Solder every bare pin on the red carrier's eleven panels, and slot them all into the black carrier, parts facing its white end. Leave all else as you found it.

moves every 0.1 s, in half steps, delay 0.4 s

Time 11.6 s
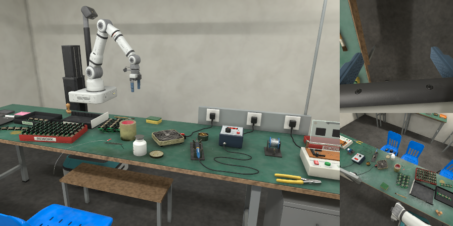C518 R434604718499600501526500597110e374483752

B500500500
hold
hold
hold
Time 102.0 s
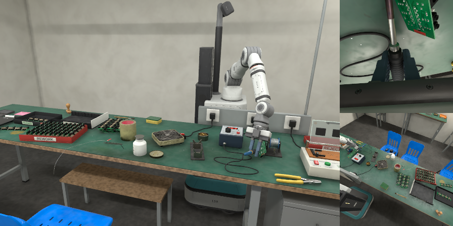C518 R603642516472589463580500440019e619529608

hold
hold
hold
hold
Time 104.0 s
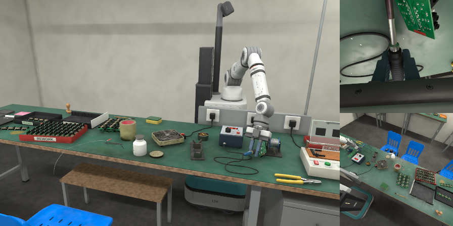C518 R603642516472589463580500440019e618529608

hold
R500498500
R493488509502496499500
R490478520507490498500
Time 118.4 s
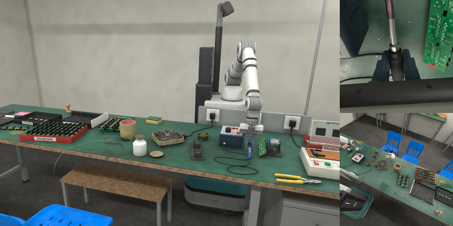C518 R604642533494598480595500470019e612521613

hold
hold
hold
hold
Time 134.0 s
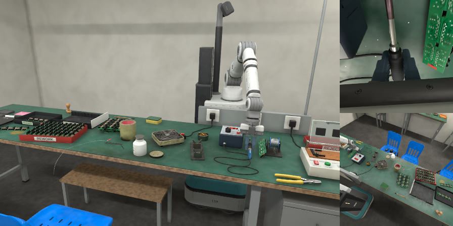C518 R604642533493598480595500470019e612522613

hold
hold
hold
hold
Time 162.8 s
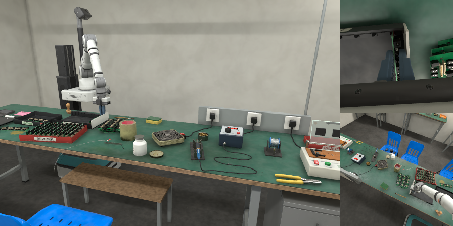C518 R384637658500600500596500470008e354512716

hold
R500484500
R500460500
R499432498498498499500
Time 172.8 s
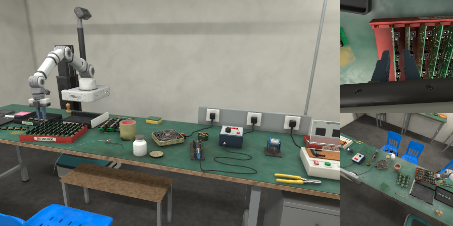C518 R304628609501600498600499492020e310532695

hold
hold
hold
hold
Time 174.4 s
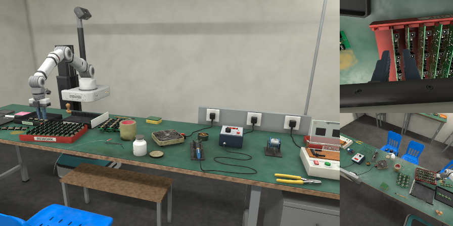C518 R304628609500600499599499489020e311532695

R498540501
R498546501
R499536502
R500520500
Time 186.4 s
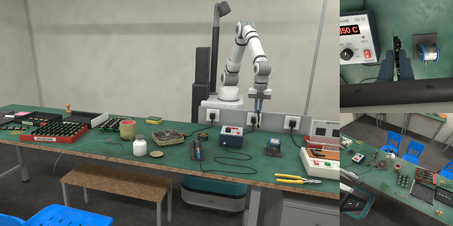C518 R619601561499600500596501471008e615493639

hold
hold
hold
hold
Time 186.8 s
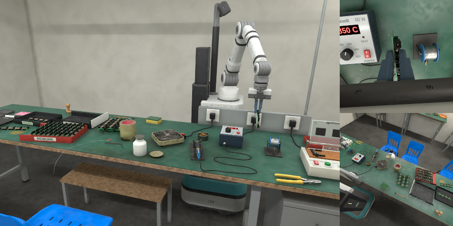C518 R619601561499600500596501471008e615493639

hold
hold
hold
hold
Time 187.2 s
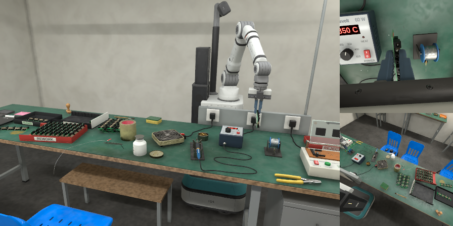C518 R619601561499600500596501471008e615493639

hold
hold
R505526497
R512554493
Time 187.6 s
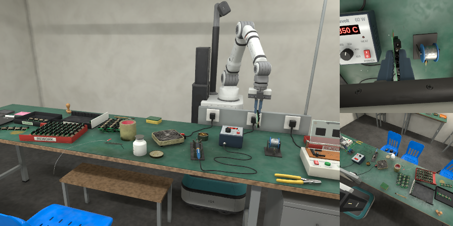C518 R619601561499600500596501471008e615493639

R520576489
R522584487
R519576491498500499500
R513556491
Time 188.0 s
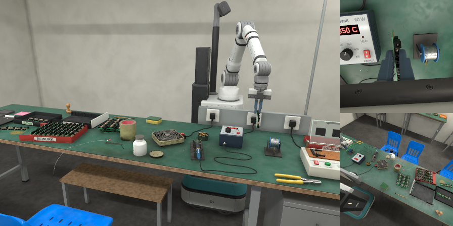C518 R619603561500600500596501471008e615493638

R507528496
hold
R500500500
hold
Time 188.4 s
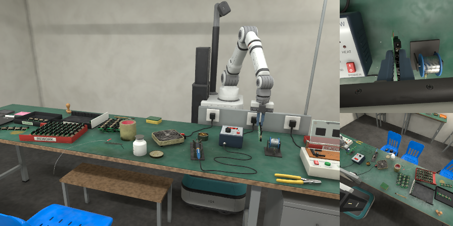C518 R623620559499600501596501471008e617501629

hold
hold
hold
hold
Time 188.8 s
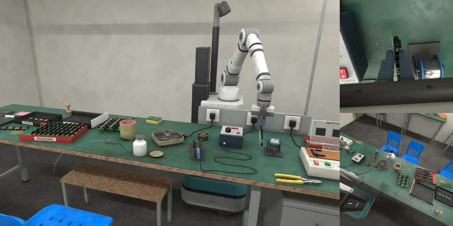C518 R624623558500600500596500471008e618503627

hold
hold
hold
hold
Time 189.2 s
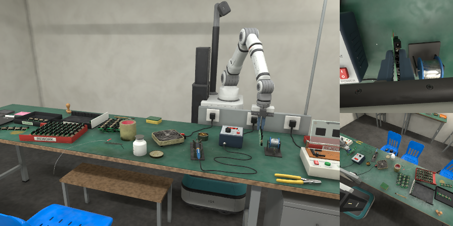C518 R624624558500600500596500471008e618503627

hold
hold
hold
hold
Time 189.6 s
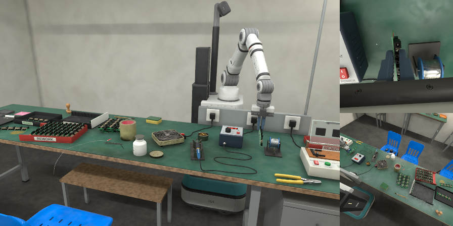C518 R624624558500600500596500470008e618503627

hold
hold
hold
hold
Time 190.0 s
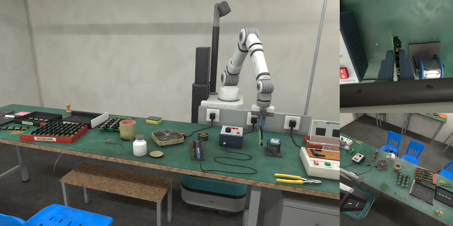C518 R624624558500600500596500470008e618503627

hold
hold
R502506501503500511500
R504510499508500523500
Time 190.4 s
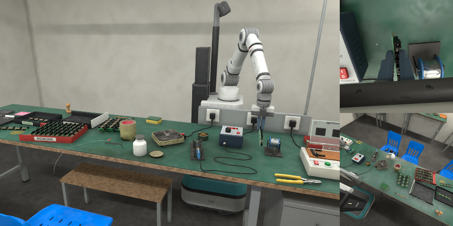C518 R624624558500600500596500470008e618503627

R507514498510500530500
R505512497510500532500
R504512499509500534500
R507512498509500534500
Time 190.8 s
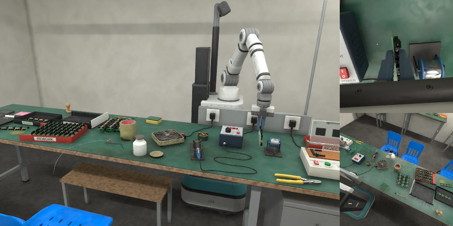C518 R624624558497600501595503470008e619503627

R507512498509500534500
R504512499510500532500
R506512500510500532500
R509516498510500532500
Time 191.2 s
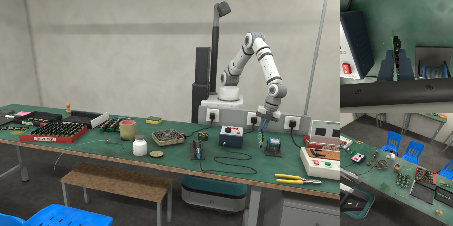C518 R625627558474596508592527472008e626509622

R511528497510500532500
R516538496510500530500
R514536495507500521500
R509528498503500511500
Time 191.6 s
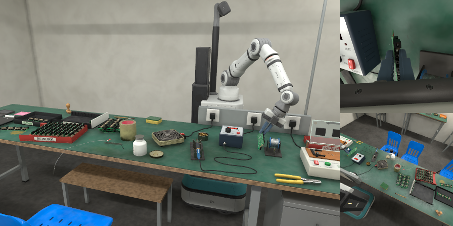C518 R627629557452586515582550474008e635518617

R502522501501500504500
R502518501
R502510499
R501502498500500500516
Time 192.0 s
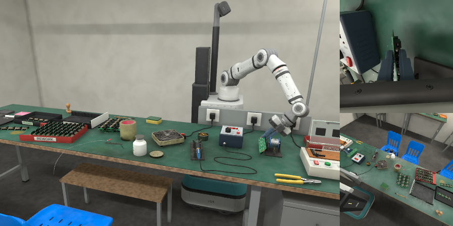C518 R630636556435574520570568478008e643532611

hold
R500500500
hold
R502496501
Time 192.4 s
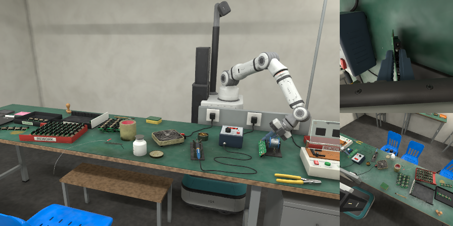C518 R630640556434572521569569479008e644536610

R516480494
R529460491499500496500
R522444494494500484500
R505434497491500473500
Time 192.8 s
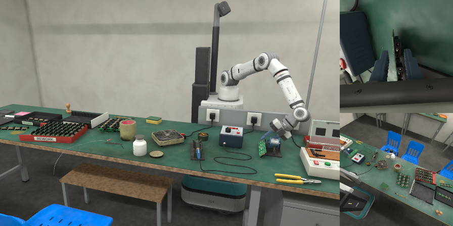C518 R630640556434572521569569479024e644536609

R489432501491500466500
R479436500489498466500
R452448493488496468500
R425460486487494472512
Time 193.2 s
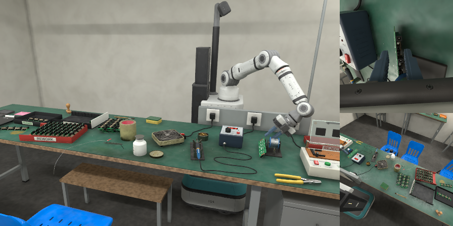C518 R634633555437576519572566478024e644531612

R406480480487492478500
R398494478490492483500
R392500477491490487500
R390502476491490487500
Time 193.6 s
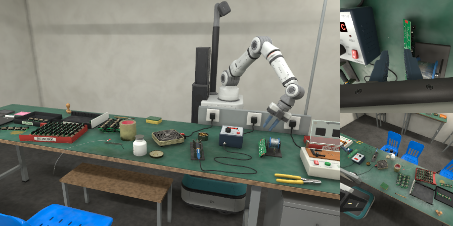C518 R629619555457590512586544475024e633513620

R392500478489490487500
R392500478489490489500
R394500479489490489500
R394500477491490489500
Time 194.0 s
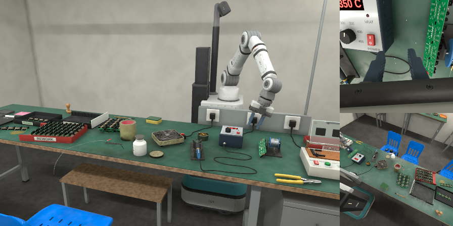C518 R608617550471596503593529477036e618507623

R392502477491490489500
R392506477491490489500
R394516479491492489500
R396526479491492489500
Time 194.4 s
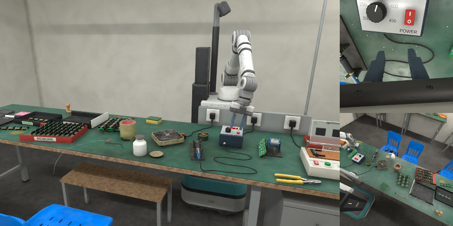C518 R585617545480598493597518483036e604506624

R400536481492492490500
R405540482492494492500
R419538484493494494500
R439530487495496496500
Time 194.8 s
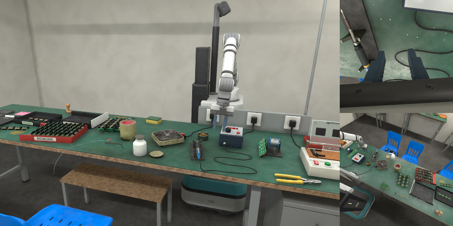C518 R562619539490598486599509489036e590511623

R467518493
hold
R500498500500500500500
R500498500
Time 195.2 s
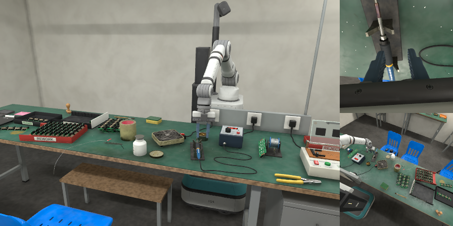C518 R543627535498598481600501494036e576521619

hold
hold
hold
hold
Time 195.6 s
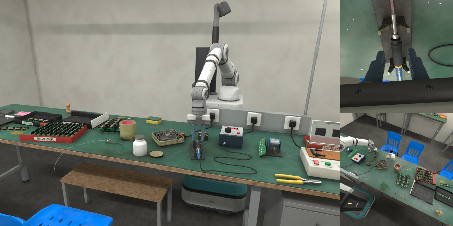C518 R538629534499598479600500494036e574524618

hold
hold
hold
hold
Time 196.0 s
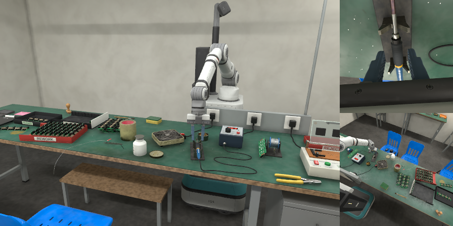C518 R538629534499598480600500494036e574525618

hold
hold
hold
hold
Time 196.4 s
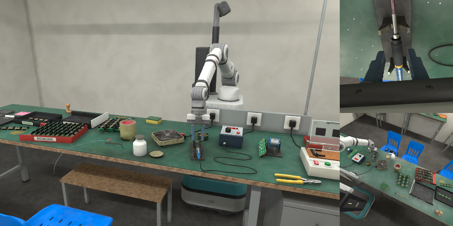C518 R538629534499598480600500494036e574525618

hold
hold
hold
hold
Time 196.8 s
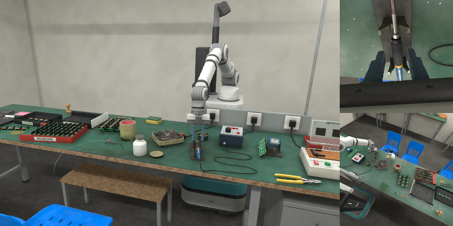C518 R538629534499598480600500494036e574525618

hold
hold
hold
hold
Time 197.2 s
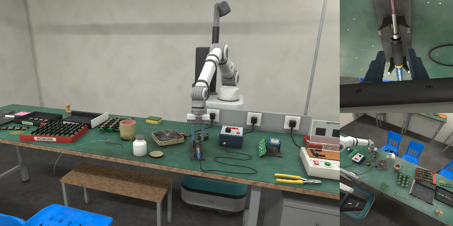C518 R538629534499598480600500494036e574525618

R501518496
R503538490
R501546488
R499540489
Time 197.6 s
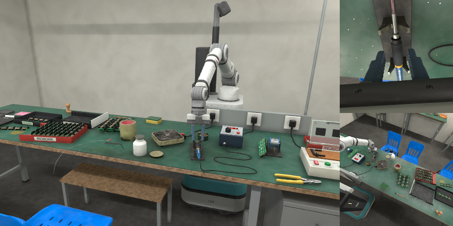C518 R538629534499598480600500494036e574525618

R500534494
R500530494
R501520496
hold
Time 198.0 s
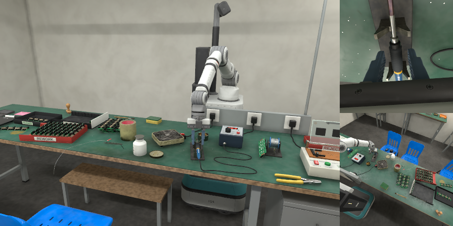C518 R538636533499598480600500494036e573529616

hold
R500500500500500500464
hold
hold
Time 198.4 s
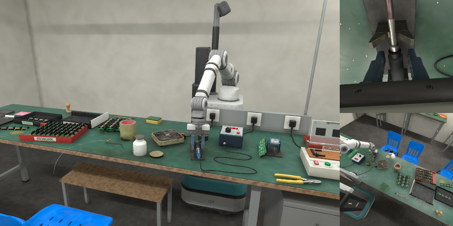C518 R538642531499598480600500494036e572534614

hold
hold
hold
hold
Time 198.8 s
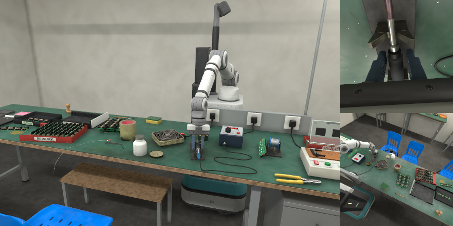C518 R538642531499598480600500494027e572534614

hold
hold
hold
hold
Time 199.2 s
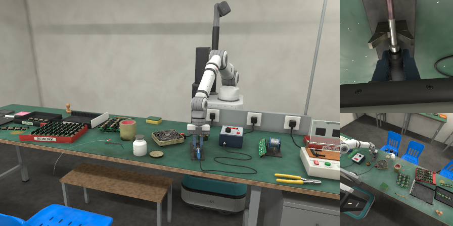C518 R538642531499598480600500494019e572534614

hold
hold
hold
hold
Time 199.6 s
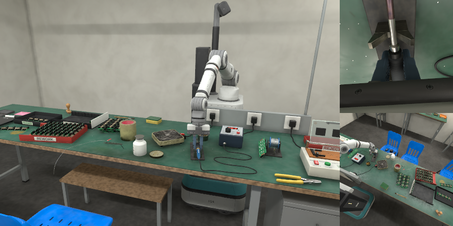C518 R538642531499598480600500494019e572534614

hold
hold
hold
hold
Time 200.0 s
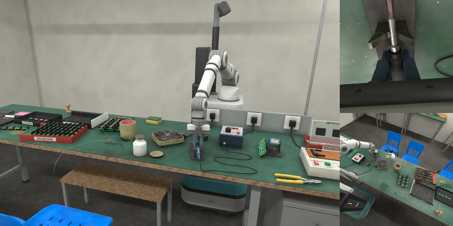C518 R538642531499598480600500494019e572534614

hold
hold
hold
hold
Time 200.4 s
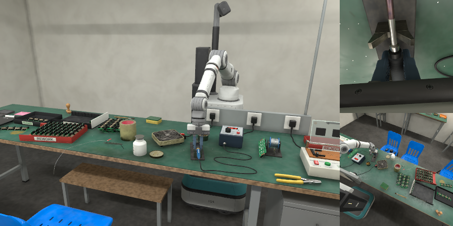C518 R538642531499598480600500494019e572534614

hold
hold
hold
hold
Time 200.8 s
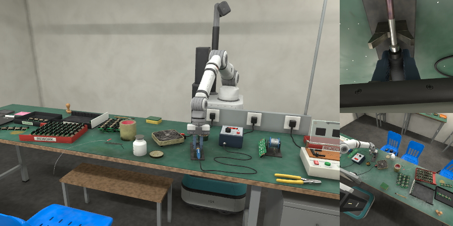C518 R538642531499598480600500494019e572534614

R499470502
R504442501
R519428497498502499500
R541434493500504500500
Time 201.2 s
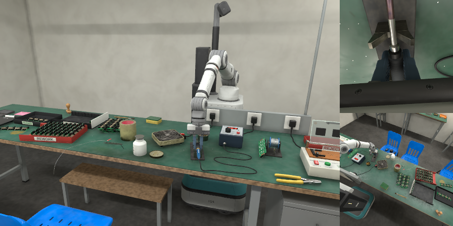C518 R538642531499598480600500494019e572534614

R568444486500508500500
R592456482500510500500
R606470484500512500500
R609478489500512500500
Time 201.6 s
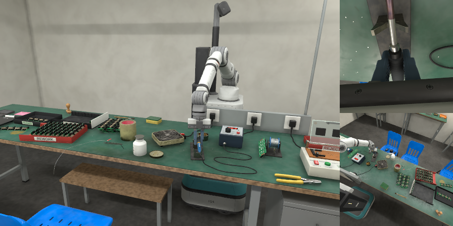C518 R540633531499598479600500494019e574528616

R610488493501512498500
R609496495501510498500
R611502497500510500500
R612502500500512500500
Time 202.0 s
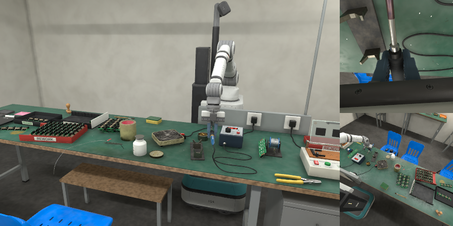C518 R558623528497598479599500487019e585519617

R610510501498512499500
R600526505499510498500
R573556514501506498500
R542582522
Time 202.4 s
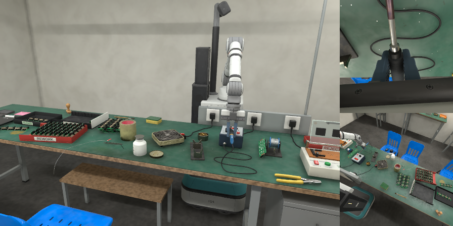C518 R581622528495598480598500478019e597515617

R519586522
R508566517
R503536511
hold
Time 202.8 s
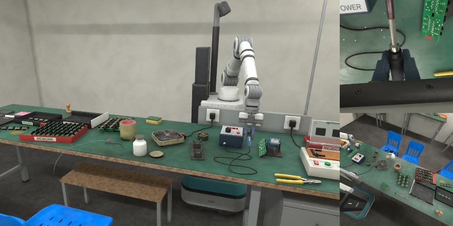C518 R602628529494598480596500471019e608515616

hold
hold
hold
hold
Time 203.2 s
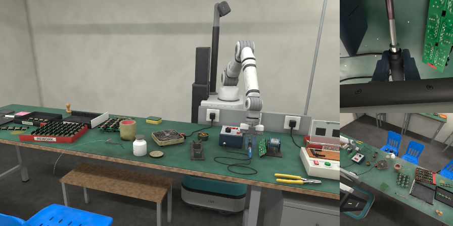C518 R604642533494598480596500471019e609521612

hold
hold
hold
hold
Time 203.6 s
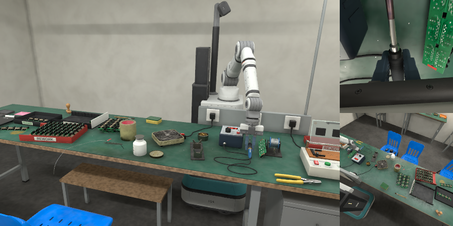C518 R604642533494598480596500471019e609521612

hold
hold
hold
hold
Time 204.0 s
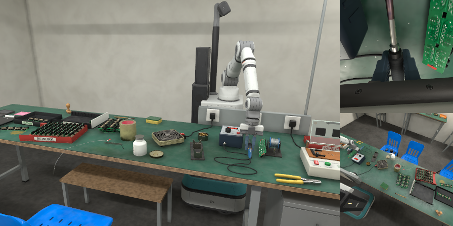C518 R604642533494598480596500471019e609521612

hold
hold
hold
hold
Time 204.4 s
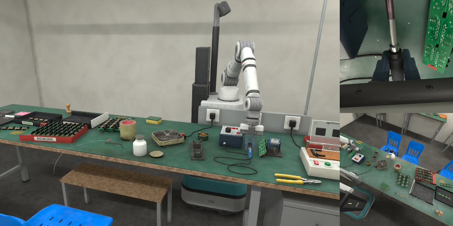C518 R604642533494598480596500471019e609521612

hold
hold
hold
hold
